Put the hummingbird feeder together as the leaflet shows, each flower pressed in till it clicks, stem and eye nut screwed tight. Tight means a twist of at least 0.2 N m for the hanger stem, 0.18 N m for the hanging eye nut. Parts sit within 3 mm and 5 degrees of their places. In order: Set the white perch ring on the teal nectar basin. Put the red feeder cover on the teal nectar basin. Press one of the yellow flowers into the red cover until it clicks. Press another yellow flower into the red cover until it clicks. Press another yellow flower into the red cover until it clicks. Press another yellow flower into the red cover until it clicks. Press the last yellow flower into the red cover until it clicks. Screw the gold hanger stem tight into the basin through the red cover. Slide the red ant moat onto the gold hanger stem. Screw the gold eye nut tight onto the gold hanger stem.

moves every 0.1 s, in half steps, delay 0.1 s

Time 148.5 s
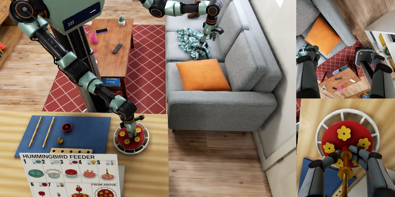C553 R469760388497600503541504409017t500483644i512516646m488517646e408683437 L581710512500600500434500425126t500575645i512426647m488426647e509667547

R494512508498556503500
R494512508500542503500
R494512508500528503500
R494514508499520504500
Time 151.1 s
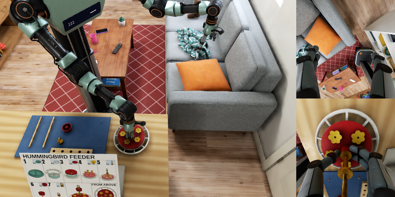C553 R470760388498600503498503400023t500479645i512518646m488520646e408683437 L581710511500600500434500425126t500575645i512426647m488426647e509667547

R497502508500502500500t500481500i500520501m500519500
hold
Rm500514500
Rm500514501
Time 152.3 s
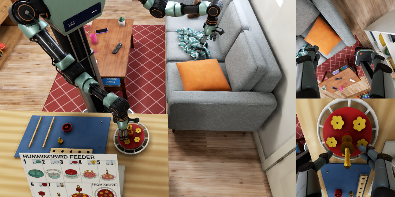C553 R460754389498600502504502400066t500459645i512539647m488545647e400691442 L581710511500600500433500425126t500575645i512426647m488426647e509667547

R395496523499476502500
R394500520499478502500
R393502522500478500500
R393502522500476500500
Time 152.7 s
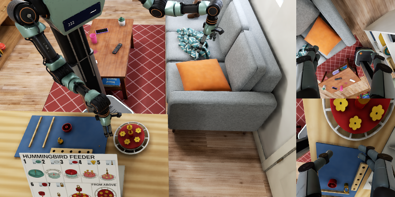C553 R437753393499600501521501402064t500459645i512539647m488541647e381700449 L581710511500600500434500425126t500575645i512426647m488426647e509667547

R390504522499476502500
R390504522499478502500
R393506522500478500500
R394508520500478500500
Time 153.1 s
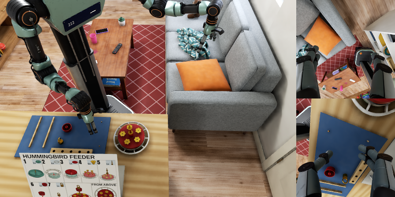C553 R414753397499600500537500407064t500459645i512539647m488540647e356702452 L581710511500600500434500425126t500575645i512426647m488426647e509667547

R394510520500478500500
R392514520500478500500
R397514520500478500500
R399516521500478500500
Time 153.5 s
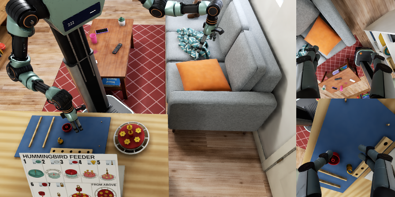C553 R391755400499600499552500415064t500459645i512539647m488540647e328694449 L581710511500600500434500425126t500575645i512426647m488426647e509667547

R410520519500480500500
R431524514500486500500
R459522510
R481514506500498500500
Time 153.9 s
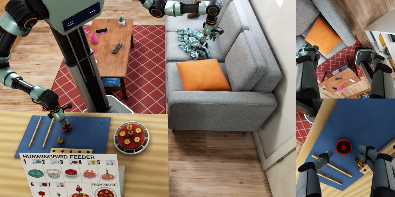C553 R374760403500600499563500422064t500459645i512539647m488540647e307677442 L581710511500600500434500425126t500575645i512426647m488426647e509667547

hold
hold
hold
R501512506
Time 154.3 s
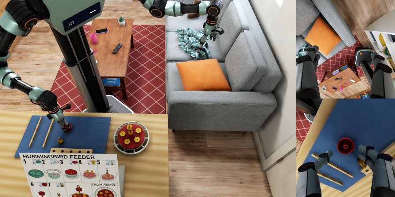C553 R373761403500600499563500422064t500459645i512539647m488540647e306676442 L581710511500600500434500425126t500575645i512426647m488426647e509667547

R503526507
R503538507500500500500 L498502506
R501542506
R499538504
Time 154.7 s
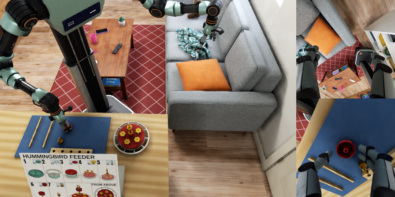C553 R373767403500600500563500422064t500459645i512539647m488540647e309680446 L581710511500600500434500425126t500575645i512426647m488426647e509667547

R499528504
R499514504500500500500
R499504504
hold
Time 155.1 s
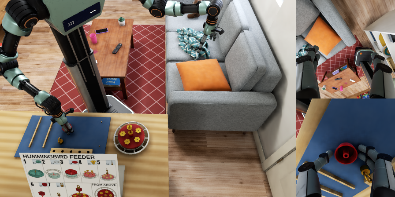C553 R373772404500600500563500422064t500459645i512539647m488540647e312684450 L581710511500600500434500425126t500575645i512426647m488426647e509667547

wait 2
R499500504500498500500t500504500i500496500m500496500
Rt500511500i500489500m500488500
R499502502t500507499i500495499m500495499
Rt500502500i500498500m500498500
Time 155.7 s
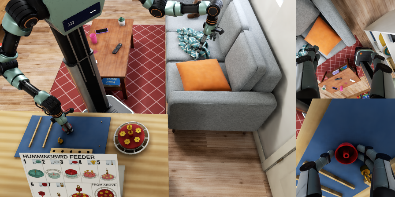C553 R373771404500600500564500423052t500465645i512534647m488534647e312684450 L581710511500600500434500425126t500575645i512426647m488426647e509667547

Rt500502500i500498500m500498500
R499500504t500512498i500490498m500490499
Rt500503500i500497500m500497500
Rt500505499i500496499m500496499
Rt500515497i500489498m500489498
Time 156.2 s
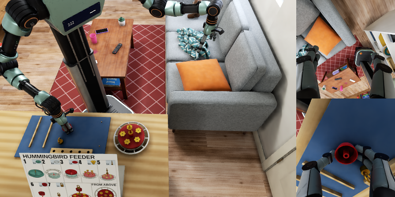C553 R373772404500600500564500423045t500469645i512531646m488531646e312684450 L581710511500600500434500425126t500575645i512426647m488426647e509667547

R500498503t500524492i500481495m500482495
R509482501m500482495
R523464499500496500500i500481495m500482495
R548454495500492500500t500520494i500482496m500483496
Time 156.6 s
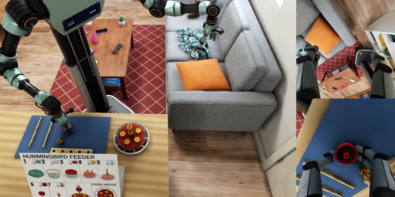C553 R374770403500600500564500423043t500471645i512530646m488530646e312684449 L581710511500600500434500425126t500575645i512426647m488426647e509667547

R572450493500488500500t500518495i500483496m500484497
R586450490500488500500i500484496m500485497
R591452489499486502500t500517496
R593454488499486502500t500516496i500485497m500486497
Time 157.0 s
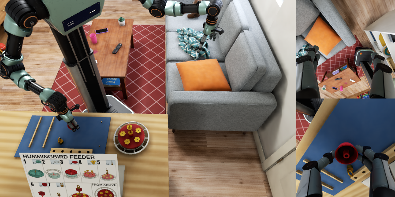C553 R388759401500600500569500428043t500470645i512530646m488530646e321690448 L581710511500600500434500425126t500575645i512426647m488426647e509667547

R593456488500486500500i500486497m500487497
R593456488500486500500i500487497m500488497
R591458489500486500500t500515496
R594458489498486499500i500488498m500489498
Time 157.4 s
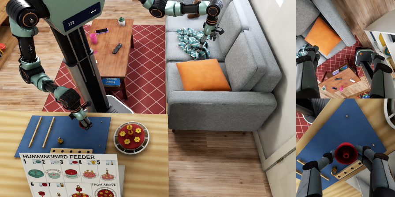C553 R408749398500600500577500436043t500470645i512530646m488530646e344700450 L581710511500600500434500425126t500575645i512426647m488426647e509667547

R597460489498486499500
R597462489499488502500t500514497
R597460489499486502500
R594462489500486500500
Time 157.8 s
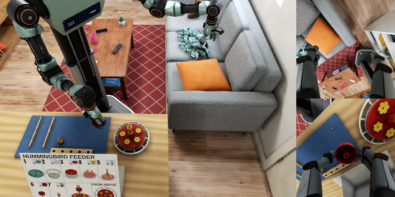C553 R429741394500600500582500443043t500470645i512530647m488530647e370702449 L581710511500600500434500425126t500575645i512426647m488426647e509667547

R594464489498486499500
R595466487498486499500t500513497i500490498m500490498
R595468487498486499500t500512497m500491498
R594472489498486499500
